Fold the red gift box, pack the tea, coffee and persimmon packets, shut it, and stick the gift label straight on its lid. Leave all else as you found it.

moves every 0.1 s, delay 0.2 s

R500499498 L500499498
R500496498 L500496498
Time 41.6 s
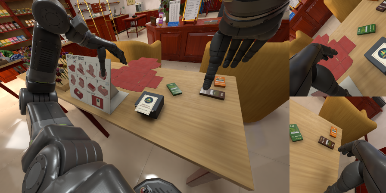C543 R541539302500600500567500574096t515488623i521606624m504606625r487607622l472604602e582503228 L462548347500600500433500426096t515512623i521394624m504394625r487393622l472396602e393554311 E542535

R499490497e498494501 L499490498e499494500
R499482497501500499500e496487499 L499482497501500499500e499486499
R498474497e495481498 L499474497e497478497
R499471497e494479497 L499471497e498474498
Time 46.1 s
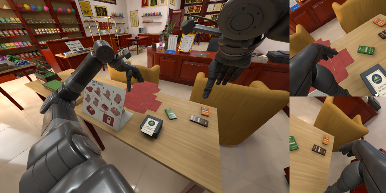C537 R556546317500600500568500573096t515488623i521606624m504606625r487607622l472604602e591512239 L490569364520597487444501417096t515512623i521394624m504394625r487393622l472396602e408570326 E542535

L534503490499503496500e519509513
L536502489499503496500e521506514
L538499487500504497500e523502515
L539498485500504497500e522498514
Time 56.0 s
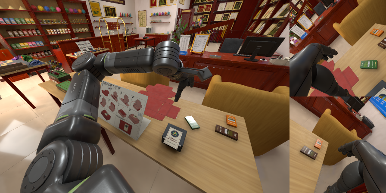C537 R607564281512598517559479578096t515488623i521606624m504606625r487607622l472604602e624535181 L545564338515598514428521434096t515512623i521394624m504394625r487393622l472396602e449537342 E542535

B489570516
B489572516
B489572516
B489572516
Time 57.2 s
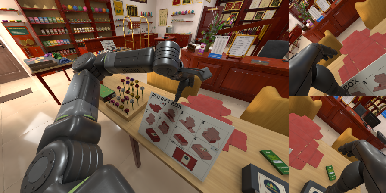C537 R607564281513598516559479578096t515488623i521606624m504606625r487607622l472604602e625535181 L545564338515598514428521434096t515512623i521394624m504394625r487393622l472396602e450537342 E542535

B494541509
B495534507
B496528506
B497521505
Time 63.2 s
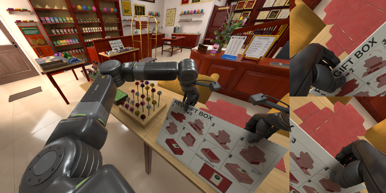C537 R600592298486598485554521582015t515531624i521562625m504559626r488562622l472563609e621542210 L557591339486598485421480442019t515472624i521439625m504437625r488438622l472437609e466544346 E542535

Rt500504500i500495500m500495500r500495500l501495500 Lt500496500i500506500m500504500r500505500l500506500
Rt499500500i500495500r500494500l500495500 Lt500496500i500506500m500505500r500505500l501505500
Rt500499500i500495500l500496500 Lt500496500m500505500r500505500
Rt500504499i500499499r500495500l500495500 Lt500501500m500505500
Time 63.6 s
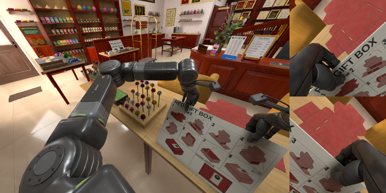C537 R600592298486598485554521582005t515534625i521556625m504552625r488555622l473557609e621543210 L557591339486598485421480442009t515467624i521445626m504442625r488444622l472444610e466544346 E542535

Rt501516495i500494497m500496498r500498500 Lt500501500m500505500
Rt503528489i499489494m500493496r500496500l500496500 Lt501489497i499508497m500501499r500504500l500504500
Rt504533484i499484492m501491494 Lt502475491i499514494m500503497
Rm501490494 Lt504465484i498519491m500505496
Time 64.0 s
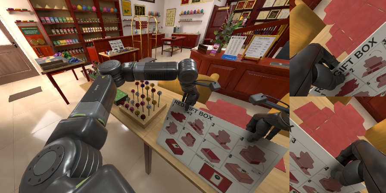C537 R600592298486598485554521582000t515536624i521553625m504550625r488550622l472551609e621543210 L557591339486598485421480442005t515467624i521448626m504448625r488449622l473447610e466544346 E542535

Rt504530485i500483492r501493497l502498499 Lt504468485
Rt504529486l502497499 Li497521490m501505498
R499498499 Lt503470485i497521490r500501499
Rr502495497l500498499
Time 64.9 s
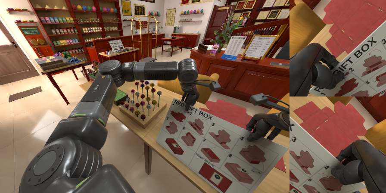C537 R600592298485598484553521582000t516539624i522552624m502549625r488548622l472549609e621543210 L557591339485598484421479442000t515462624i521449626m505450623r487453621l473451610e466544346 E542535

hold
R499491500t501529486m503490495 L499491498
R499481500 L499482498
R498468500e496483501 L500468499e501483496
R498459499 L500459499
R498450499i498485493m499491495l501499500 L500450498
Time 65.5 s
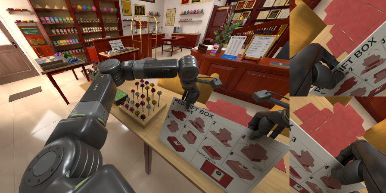C537 R601587298485598485553521582000t517539624i522552624m505549625r488547622l472548609e621541210 L556587339486598484422479442000t515462623i521449626m505450623r487453621l473451610e466543346 E542535

R499444499 L500445497m500505497r501502499
R499441498 L500442497
R500441497e489474502 L501441495
R504443490500499500500e490474497 L504443488
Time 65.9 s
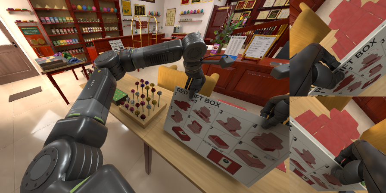C537 R601569298486598485554521582000t516538624i522551624m502549625r488547621l473547609e619533211 L556568339486598485421480442000t515462624i521450626m505451623r488454621l473451610e467535344 E542535

R508444483t500530485m503491495 L508444480500499500500
R507460484 L507460481
R503481490
L501496497
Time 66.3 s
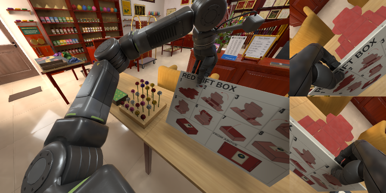C537 R603547294486598485553521582000t516538624i522551624m503549625r488547621l473547609e615524209 L558547335486598485422480441000t515462624i521449626m505451623r488453621l473451610e472525340 E542535

hold
R498498502
R498498500
R498496499 L499497497
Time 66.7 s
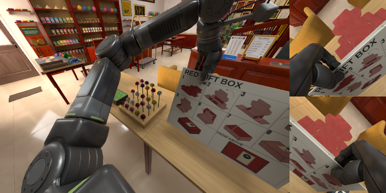C537 R603545293486598485553521582000t516539624i522551624m504549625r488547621l473547609e615523208 L559545334486598485422480441000t515462624i521450626m505451623r488453621l473451610e474523338 E542535

R498491498e502504507 L499491497e506502502
R498483499e503504512 L499483497e510502504
R498475500e503500514 L500475498e513499503
R498470500500500499500e500494515 L500471499e515494501
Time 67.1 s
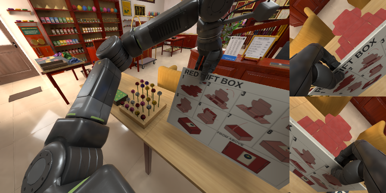C536 R604545293486598485553521582000t516539624i522551624m504549625r488547621l473547609e615524210 L559544334486598485422480441000t515462624i521449626m505451623r488453621l473451610e475524339 E542535

R498470500e499492514 L500470499e514492500
R498473500t499530485m501491495e498490512 L500473499r500501500e513490500
R499475500e498489511 L500474498e512490500
R499477500e499490511 L500477498e511490500
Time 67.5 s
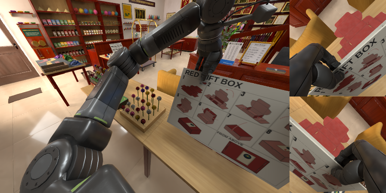C536 R605544295486598485553520582000t516538624i522551624m504549625r488547621l473547609e617533216 L561544336486598485422480441000t515462624i521449626m505451623r488453621l473451610e481533342 E542535

R499478500m499492495e499492511 L500479499e511491500
R498483500e500495511 L500483499e510495501
R498490500e499502511 L500490499e511502501
R498497500e499506508 Lr500502499e508505500
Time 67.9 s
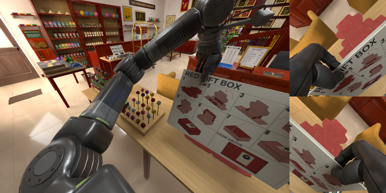C535 R606545296486598485553520582000t516539624i522551624m505549625r488547621l473547609e618538221 L562544337486598485422480441000t515462624i521449626m505451623r488453621l473451610e486538343 E542535

Rm501491495
hold
hold
hold
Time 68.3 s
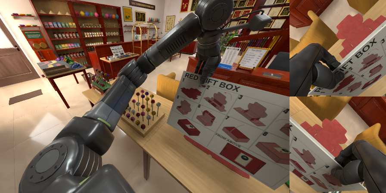C535 R606546296486598485553520582000t516539624i522551624m503549625r488547621l473547609e618542223 L562546337486598485422480441000t515462624i521449626m505451623r487453621l473451610e488542343 E542535

B500501500
B499507500
L499499499 B496516500
R496498502500500500500 B494526500
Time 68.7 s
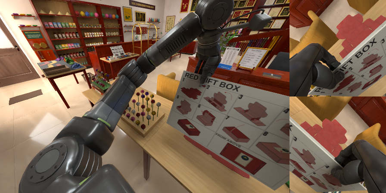C535 R606546296486598485553520582000t516539624i522551624m503549625r488547621l473547609e618542224 L562546337486598485422480441000t515462624i521449626m505451623r487453621l473451610e489542343 E542535

R492497503 B492536500
B491544500
B489551500
B487557500
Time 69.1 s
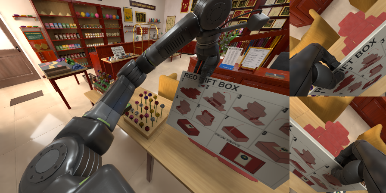C535 R605546297486598485553520582000t516539624i522551624m503549625r488547621l473547609e618542224 L561546337486598485422480441000t515462624i521449626m505451623r487453621l473451610e489542343 E542535

B486561500
Rt498530485i498484492m502490494 B486564500
B486565501
B485566501
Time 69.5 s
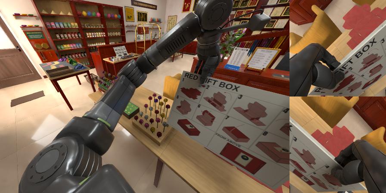C535 R606546296486598485553520582000t516539624i522551624m503549625r488547621l473547609e620542222 L562546337486598485422480441000t515462624i521449626m505451623r487453621l473451610e491542341 E542535

Ri499485493m499492496 B486563500
B487560500
B488556500
Ri493484492m501491495r500497498 B489550500
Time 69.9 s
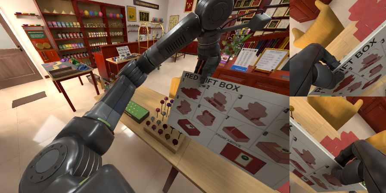C535 R606546296486598485553520582000t516538624i524551625m505549625r488547621l473547609e621542222 L562546337487598485422480441000t515462624i521449626m505451623r487453621l473451610e492542341 E542535

B491541500
B492533500
Rt499530485i494483491m500492496 B494525500
B497515500
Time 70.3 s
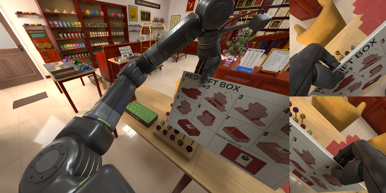C535 R607546296486598484553520582000t515538624i525551625m505549625r487547621l473547609e621542222 L562546337487598484422480441000t515462624i521450626m505451623r487453621l473451610e492542341 E542535

B499506500
Rt501530485m501491494 B502505500
B506510500
B510518500
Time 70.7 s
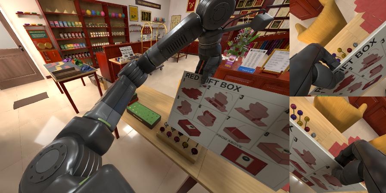C535 R607546296486598485553520582000t514538624i522552625m504549625r487547621l473547609e619542223 L563546337487598485422480441000t515462624i521449626m505451623r487453621l473451610e490542342 E542535

B513525500
Rm500492496 B516532500
B520538501
B523543501
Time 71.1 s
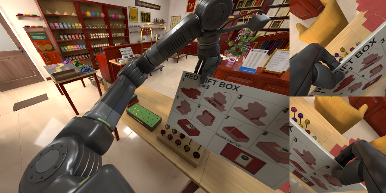C535 R606546297486598485553520582000t514538624i522552625m505549625r487547621l473547609e617542224 L562546338486598485422480441000t515462624i521449626m505451623r487453621l473451610e488542343 E542535

B526548500
B528553499
B530557500
B532560500
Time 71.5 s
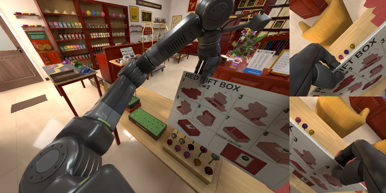C535 R606546297486598485553520582000t514538624i522552625m506549625r487547621l473547609e619542222 L562546337486598485422480441000t515462624i521449626m505451623r487453621l473451610e489542341 E542535

B534564500
Rt503530485m499491495 B534565500
B535566501
B536568500
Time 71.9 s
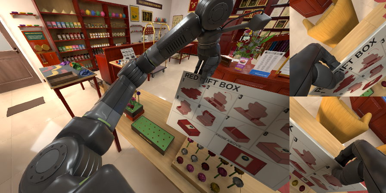C535 R606546296486598485553520582000t514538624i522552625m505549625r487547621l473547609e619542221 L562546337486598485422480441000t515462624i521449626m505451623r487453621l473451610e490542340 E542535

Rm502490494 B536567500
B535566500
B534565500
Rm498492496 B532562500
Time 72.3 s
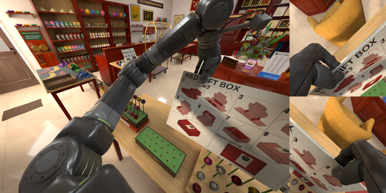C535 R606546296486598485553520582000t514538624i522552625m505549625r487547621l473547609e619542220 L562546337486598485422480441000t515462624i521449626m505451623r487453621l473451610e490542339 E542535

B531559500
Lt503471486m500506496r501503499 B530555500
Rm501490494 B527550500
B524545501
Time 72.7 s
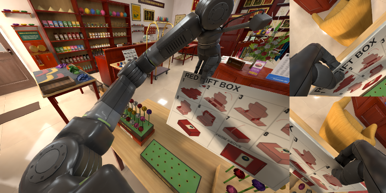C535 R606546296486598485553520582000t514538624i522552625m503549625r487547621l473547609e619542220 L562546337487598485422480441000t516462624i521449626m505451623r487453621l473451610e490542339 E542535

B521540500
Rm503489494 B518534500
B514527500
B511521500
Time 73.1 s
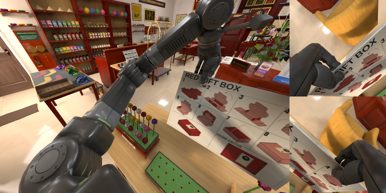C535 R606546296486598485553520582000t514538624i522552624m502549625r487547621l473547609e619542221 L562546336486598485422480441000t516462624i521450626m505451622r488454621l473451610e489542340 E542535

Rt503530485i498482491m500492495 B508514500
B504507500
L501498497
Ri500484492
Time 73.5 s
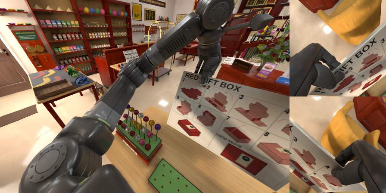C535 R606546296486598485553520582000t515538624i520551624m506549625r487547621l473547609e619542222 L562546336487598485422480441000t516462624i521450626m505451622r488454621l473451610e489541341 E542535

hold
hold
Ri502485493
hold
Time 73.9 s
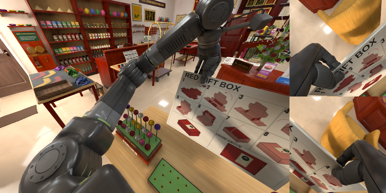C535 R606546296486598485553520583000t515538624i518551624m506549625r487547621l473547609e618542224 L562546337486598485422480441000t516462624i521450626m505451622r488454621l473451610e488542343 E542535

hold
R499498498
hold
hold
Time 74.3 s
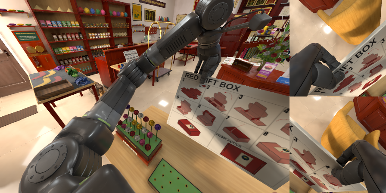C535 R606546296486598485553520582000t515538624i517551624m506549625r487547621l473547609e618542224 L562546337486598485422480441000t516462624i521450626m505451622r488454621l473451610e489542343 E542535

R507506517e496493504 L508506517e497495500
R516514536e492487510 L517514536e496491499
R522522546e489492518 L522522546e502495498
R523527545m499490495e488502523 L523527545500500500500e510504498
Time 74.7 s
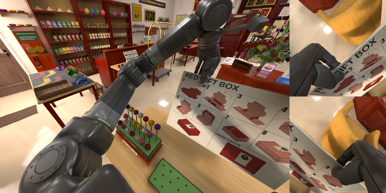C535 R608548300486598485553520582000t515538624i517551624m506550625r487547621l473547609e618541225 L564547341486598485422480441000t516462624i521450626m505451623r488454622l473451610e488541344 E542535

R523534537e491513521 L522534537
R523539530e493517520 L522539530
R522542524 L522542524
R522544522 L521544523
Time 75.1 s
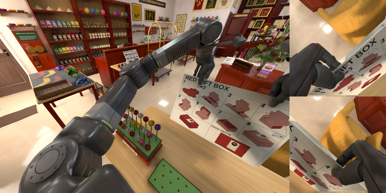C535 R617559316486598484552521582000t515538624i518551624m506549625r487547621l473547609e613540231 L573559357486598484422479441000t516462624i521450626m505451622r488454621l473451610e491542341 E542535

R520546520 L519546521
R517547517 L516547518
R510546511 L510547511
R505545505 L504546505501500500500
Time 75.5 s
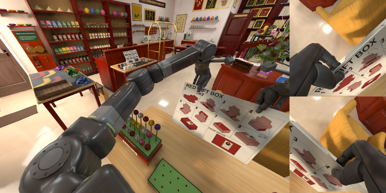C535 R626577325486598484552521582000t515538624i518551624m506549625r487547621l473547609e611549238 L581577366486598484422479441000t516462624i521450626m505451622r488454621l473451610e496549341 E542535

R501542500 L500543500
R499539498i502484492m499489493r501497499 L499539498
R499533497 L499532498
R500528498m500490494 L499528499
